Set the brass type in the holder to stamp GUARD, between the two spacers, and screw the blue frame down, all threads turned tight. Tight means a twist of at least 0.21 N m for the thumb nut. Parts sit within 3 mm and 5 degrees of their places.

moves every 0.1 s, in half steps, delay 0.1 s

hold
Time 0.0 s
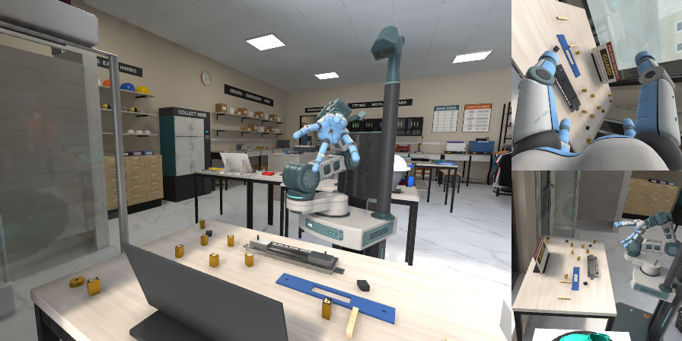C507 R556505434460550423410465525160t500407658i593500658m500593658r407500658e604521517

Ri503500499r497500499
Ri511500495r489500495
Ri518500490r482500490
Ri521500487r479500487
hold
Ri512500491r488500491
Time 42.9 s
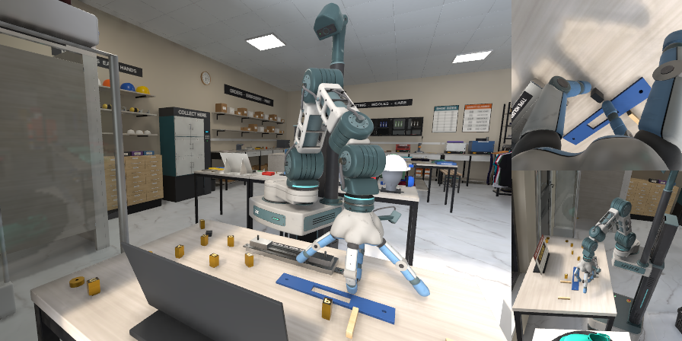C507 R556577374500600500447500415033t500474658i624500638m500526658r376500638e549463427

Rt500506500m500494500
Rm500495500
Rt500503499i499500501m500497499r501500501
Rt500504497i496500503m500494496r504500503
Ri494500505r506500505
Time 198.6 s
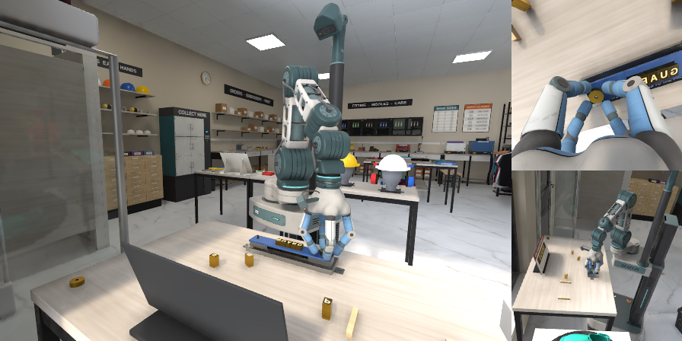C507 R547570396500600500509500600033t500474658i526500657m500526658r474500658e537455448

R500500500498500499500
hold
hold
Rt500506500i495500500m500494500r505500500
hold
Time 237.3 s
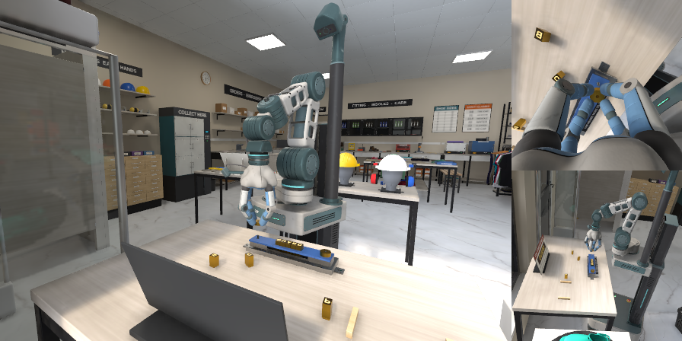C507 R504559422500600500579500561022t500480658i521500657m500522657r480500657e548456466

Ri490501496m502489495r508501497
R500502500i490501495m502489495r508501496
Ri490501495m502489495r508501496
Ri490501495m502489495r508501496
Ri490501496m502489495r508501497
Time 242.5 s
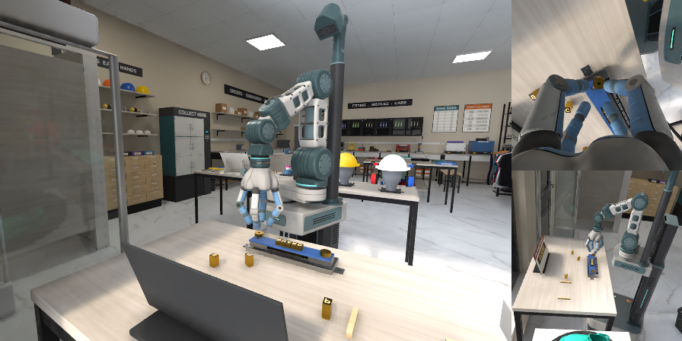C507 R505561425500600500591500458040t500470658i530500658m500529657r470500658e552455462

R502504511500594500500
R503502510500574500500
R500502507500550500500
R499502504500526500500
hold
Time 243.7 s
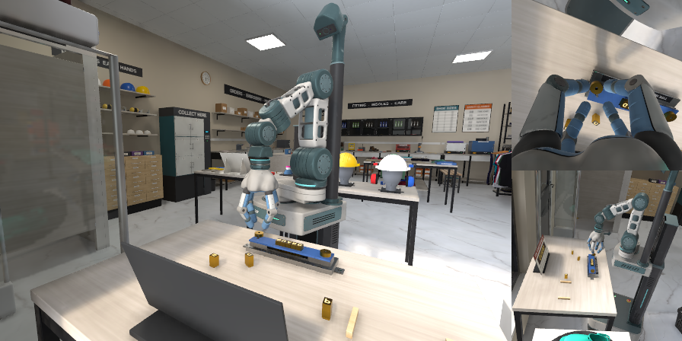C507 R506563428500600500553500415040t500470658i530500658m500530657r470500658e552455462

R497536500
R499532502
R500522500
R500510500
hold
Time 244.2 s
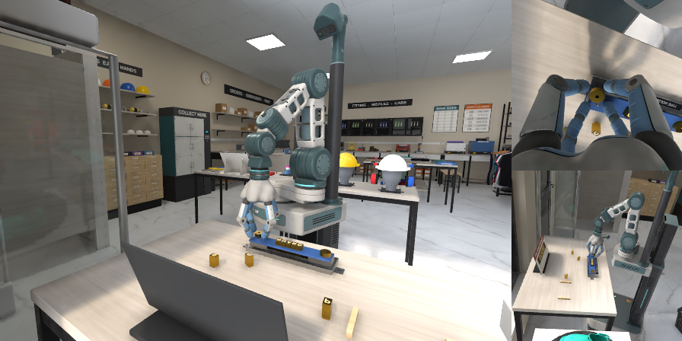C507 R505570428500600500553500415040t500470658i530500658m500529657r471500657e548455459

Rr499500500
hold
Rm500500501
Rt500505500i494500500m500496501r504500501
hold
Rt500505500i494500500m500495500r505500500
R500504503503500500500t500505500i494500500m500494500r506500500
Rt500505500i494500500m500494500r506500500
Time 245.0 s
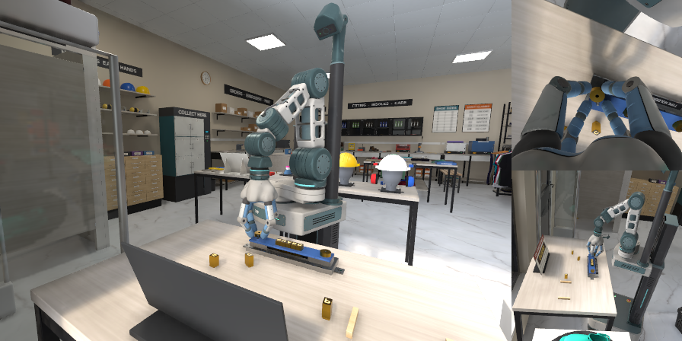C507 R505570427500600499553499415032t500475658i525500658m500526658r474500658e548455459

Rt500505500i494500500m500495500r505500500
Rt500501499i498500499m500499499r502500499
R502504501t500504498i493500497m500494497r506500497
Rt500507497i489500494m500490495r511500495
hold
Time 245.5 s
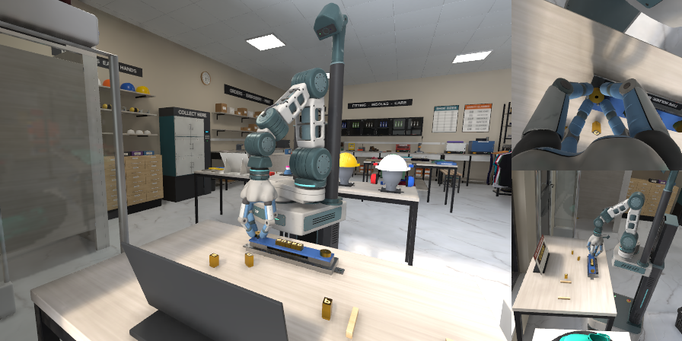C507 R505570427500600500553500415024t500479657i521500658m500522657r478500658e547455459

Rr510500496
hold
hold
R502498501
R502492501501498498500
R500480500500484500500
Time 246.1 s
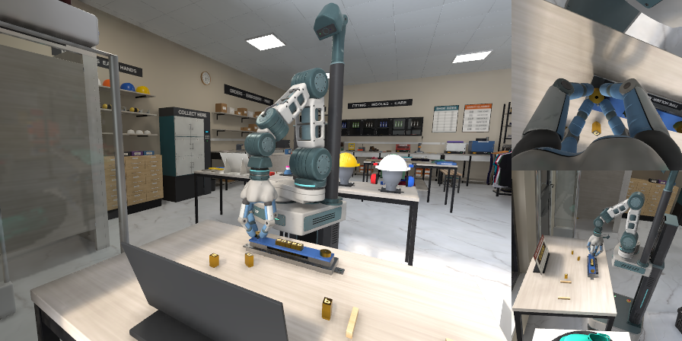C507 R505570428500600500553500415023t500480657i520500658m500522657r478500657e548455459

R498470499500462500500
R499466494500430500500
R496464488500406500500
R495468482500394500500
R497474480500394500500
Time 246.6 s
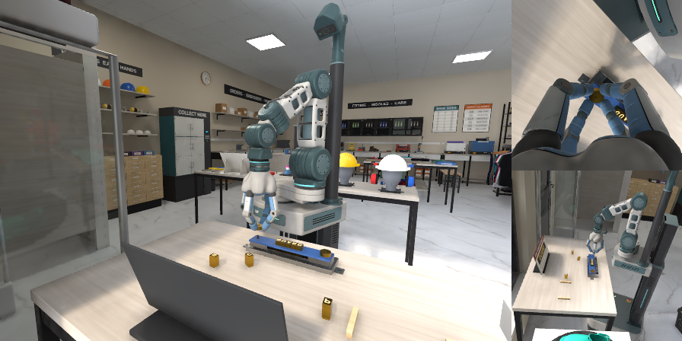C507 R505563426500600500585500448023t500480657i520500657m500522657r478500657e551455462

R498482486501416498500
R497488490500444500500
R498494496500472500500e506502495
hold
hold
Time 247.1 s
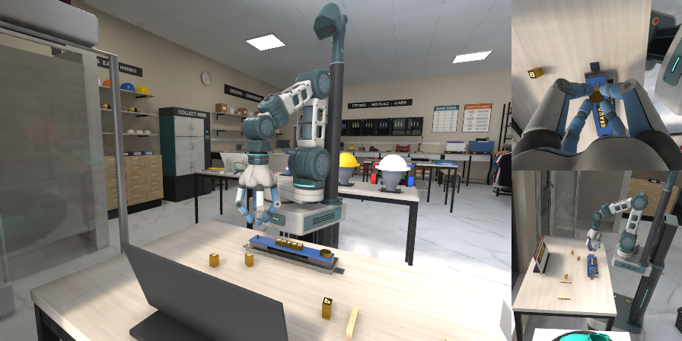C507 R504558423500600500599499510023t500480657i520500657m500522657r478500657e552455462

hold
hold
hold
hold
hold
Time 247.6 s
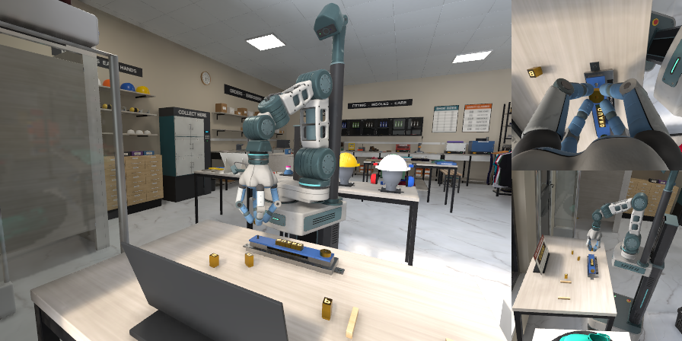C507 R504558423500600500600500510023t500480657i520500657m500522657r478500657e552455462

R500506500
R500514500
R498522499
R498526499
R500528500
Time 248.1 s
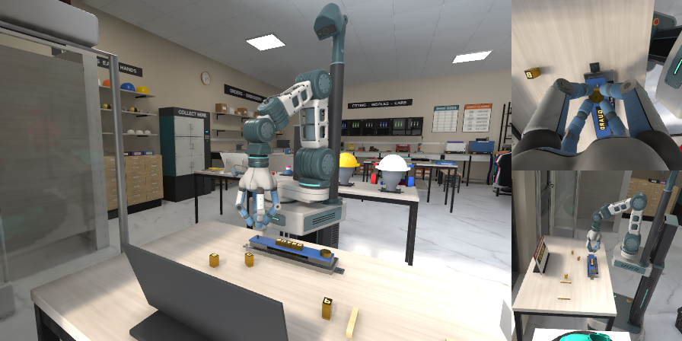C507 R504561423500600500600500510023t500480657i520500657m500522657r478500657e551455461

R500526500
R500520500
R500514500
R500510500
R500506500
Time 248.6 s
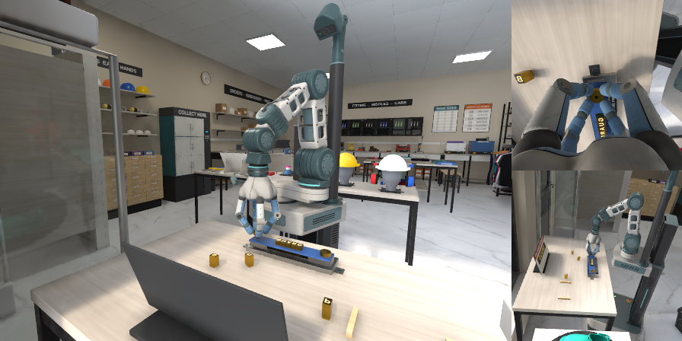C507 R504567423500600500600500510023t500480657i520500657m500522657r478500657e547456458

R499506502
R499506502
hold
hold
hold
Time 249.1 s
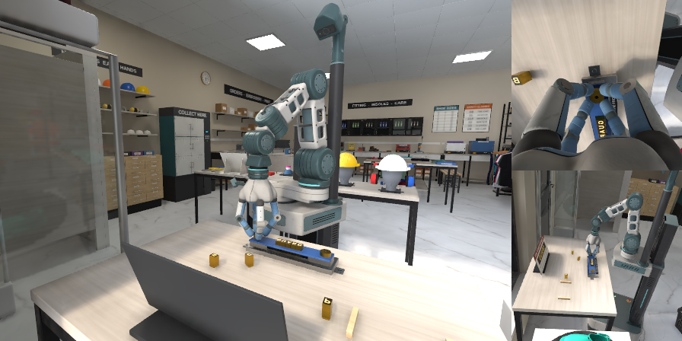C507 R504568423500600500600500510023t500480657i520500657m500522657r478500658e546456457

Rt500503499i495500498m500495498r505500498
Rt500499500i501500500m500499500r501500500
Rt500498500i502500500m500502500r498500500
Rt500496500i504500500m500504500r496500500
Rt500496500i504500500m500504500r496500500
Ri503500500r498500500
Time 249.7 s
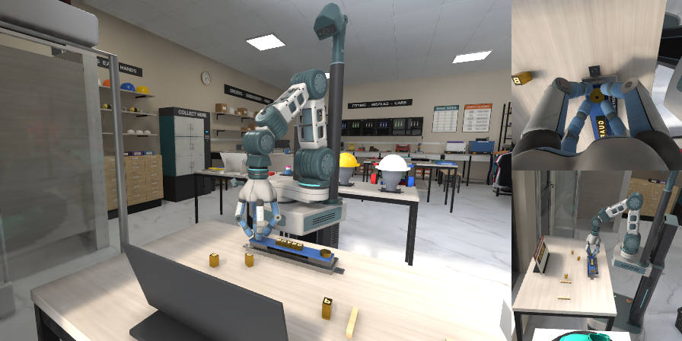C507 R504568423500600500600500510029t500477658i523500658m500525657r475500658e546456458

Rt500498500i502500500m500500499
Rm500499500
R501502498500492500500
R504504498500476500500m500500501
R503504500500468500500
R500502500500468500500
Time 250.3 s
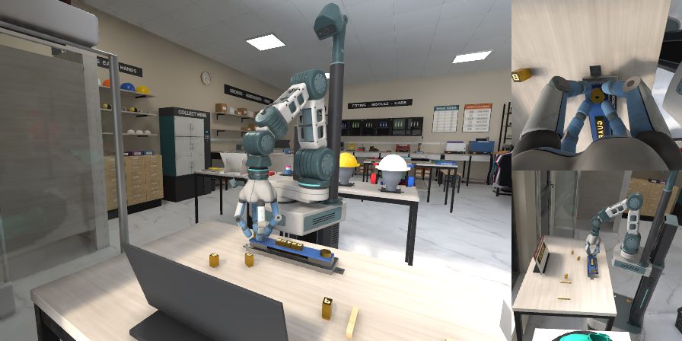C507 R505569423500600500599500517033t500474658i526500658m500526658r474500658e546456457

R500500500500476500500
hold
hold
hold
Rt500505500i495500500m500494500r506500500
hold
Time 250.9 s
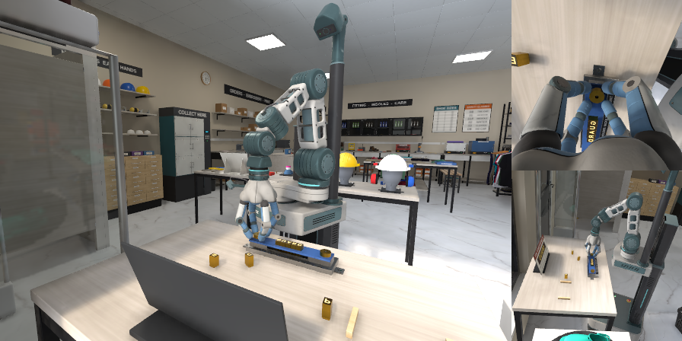C507 R505569423500600500594500533033t500474658i526500658m500526658r474500658e546456457

Rt500505500i495500500m500493500r506500500
Rt500503500r506500500
Rt500504498i494500497m500493497r506500497
Rt500508496i488500494m500488493r512500494
Rt500511495i483500492m500483491r516500491
Rt500510495i484500492
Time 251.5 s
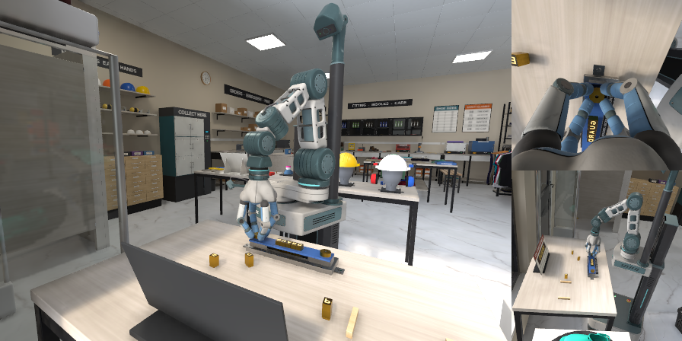C507 R505569423500600500594500533023t500479658i521500658m500521658r479500658e546456457

R500500500500524500500
R500500500500566500500
R500498500500600500500
R500498500500612500500
R500500500500612500500
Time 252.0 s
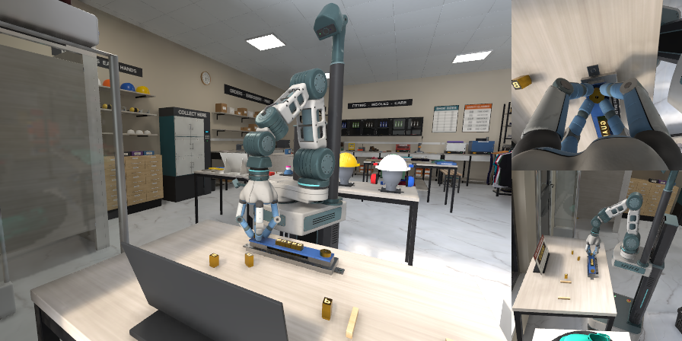C507 R505569423500600500600500493022t500479657i521500657m500520658r480500658e546456457

R500498500500612500500
R500498500500612500500
R500498500500612500500
R500498500500612500500
R500498500500612500500
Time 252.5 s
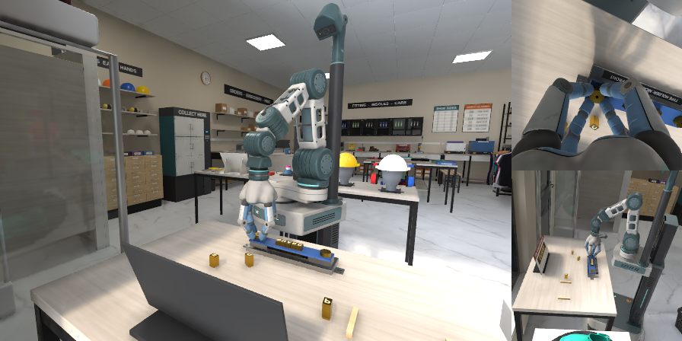C507 R505569423500600501537501407022t500479657i521500657m500520658r480500658e546456457

R500498500498612499500
R500498500498612499500
R500498500500612500500
R500498500500612500500
R500498500500612500500
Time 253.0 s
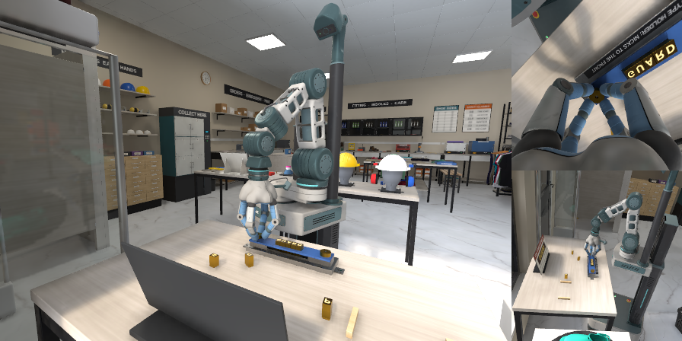C507 R505569423500600500450501414022t500479657i521500657m500520658r480500658e546456457

R500498500500612500500
R501498498500612500500
R501498498499614502500
R500498500499612502500
R500498500498612499500
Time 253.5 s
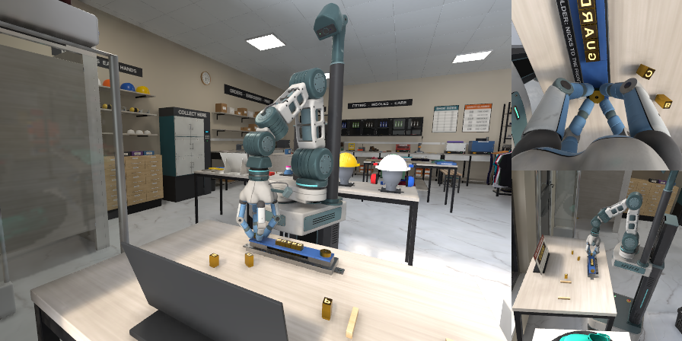C507 R505569423500600501400500498022t500479657i521500657m500520658r480500658e546456457

R500498500498612499500
R500498500500612500500
R501498498500612500500
R498498499500612500500
R498498499499612502500
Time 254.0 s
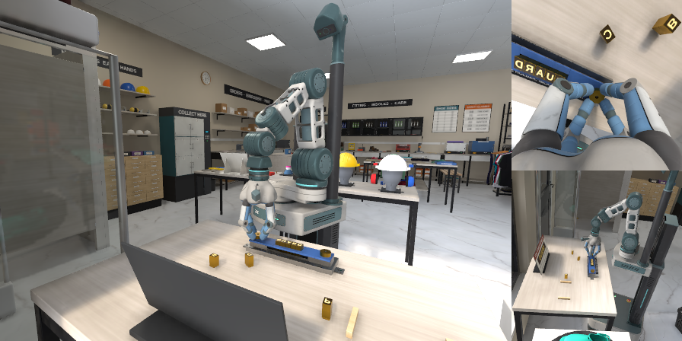C507 R505569423500600501445500583022t500480657i521500657m500520658r480500658e546456457

R500498500499614502500
R500498500500612500500
R498498499498612499500
R498498499500588500500
R500498500499546502500
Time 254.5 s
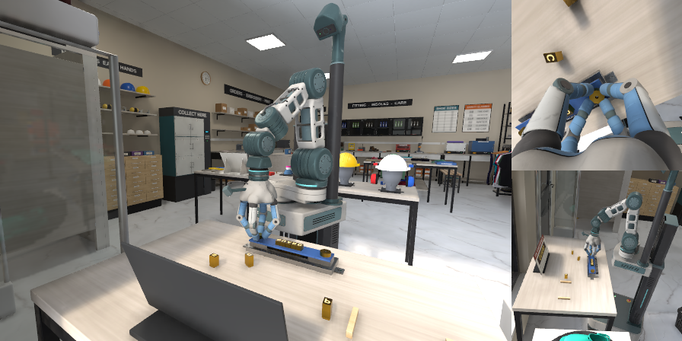C507 R505569423500600500542499591022t500480657i521500657m500520658r480500658e545456457

hold
hold
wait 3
R498496499
hold
hold
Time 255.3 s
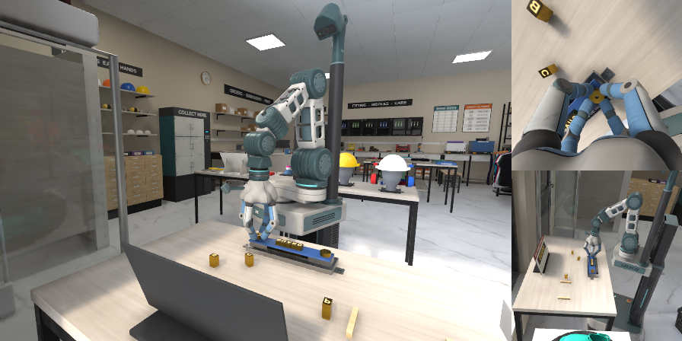C507 R505569423500600500559500581022t500479657i521500657m500521658r480500658e546456457

R498496499500500500500t500506497i489500495m500487494r512500494
Rt500502499i496500498m500496498r504500498
Rt500499500i501500500m500501500r499500500
Rt500497500i503500500m500503500r497500500
Rt500496500i504500500m500504500r496500500
Rt500497500
hold
Rt500499500m500501499r498500500
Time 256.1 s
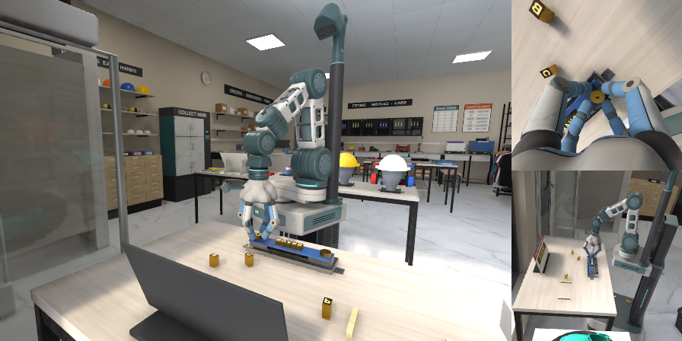C507 R505569422500600500559500581031t500475657i525500658m500526658r475500658e546456457

R502500501500498500500
R502500501500484500500
R500502500500466500500
R500502500500434500500
R500500500500408500500
R500498500500394500500t500499500e504504501
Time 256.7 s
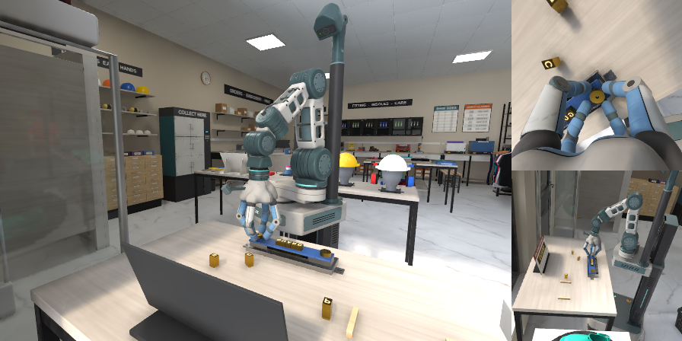C507 R505569422500600500536500593033t500474657i526500658m500526657r474500658e546456457

R499500502500390500500
R500500503502390501500
R497500500502390501500
R498500499500390500500
R502500501500390500500
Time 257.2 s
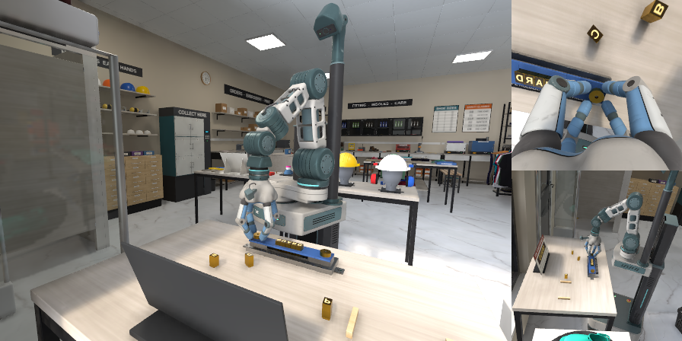C507 R504569423500600500435500576034t500473657i526500658m500526657r474500658e546456457

R500500500500392500500
R500500500501392498500
R500500500501390498500
R500500500500390500500e504504501
R500500500500390500500
